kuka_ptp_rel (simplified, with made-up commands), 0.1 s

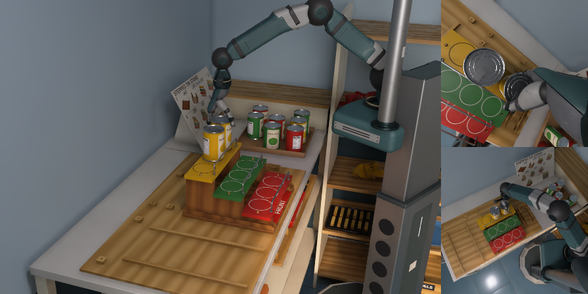R joints -50 43 80 57 27, 397 439 264, -56 -23 -80, 74 31 -60, 85, tips 17 31 127, 24 129 112, 4 133 117. Torso joints 805. Base. Camera -896 1641 969, 68 -61 -41, -67 -75 1

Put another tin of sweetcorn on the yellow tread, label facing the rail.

PTP_REL {A1 -0.05, A2 0.23, A3 -0.26, A4 0.06, A5 0.05}
GRIP(70.2)
